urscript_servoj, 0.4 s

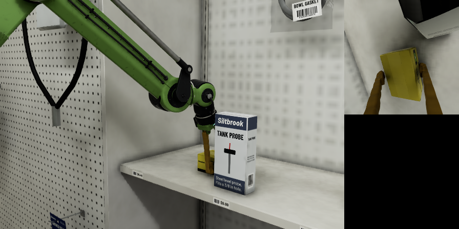R joints 59 41 128 7 66 75, 526 -756 40, 29 -30 -91, -63 66 -41, 96. Torso joints 313. Camera -648 -596 373, 99 0 -15, 0 -100 0
servoj([1.0352, 0.7225, 2.2395, 0.1179, 1.1505, 1.3177])
rq_move(0)
set_torso([0.313])

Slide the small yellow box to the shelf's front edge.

servoj([1.0356, 0.7210, 2.2397, 0.1170, 1.1509, 1.3175])
rq_move(24)
